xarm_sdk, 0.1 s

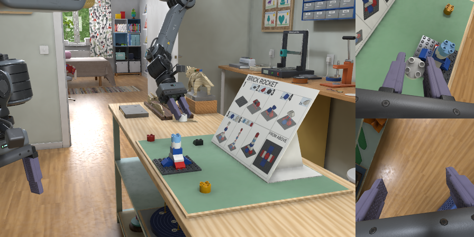R 532 -311 933, 7 10 -99, 22 -97 -8, 94. L 340 331 960, 71 -13 -70, -18 -98 -1, 31. Base. Camera 1183 -525 1235, -69 68 -23, 70 71 0
right.set_servo_cartesian([531.7, -311.0, 932.8, -175.2, -5.3, 12.5])
right.set_gripper_position(850)
left.set_servo_cartesian([340.3, 330.8, 959.8, -179.5, -46.0, -10.8])
left.set_gripper_position(276)
base.move(0.0, 0.0, 0.0)

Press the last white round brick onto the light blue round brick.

left.set_servo_cartesian([372.6, 281.1, 961.9, -179.6, -45.8, -12.3])
left.set_gripper_position(0)
base.move(0.0, 0.3, 0.0)
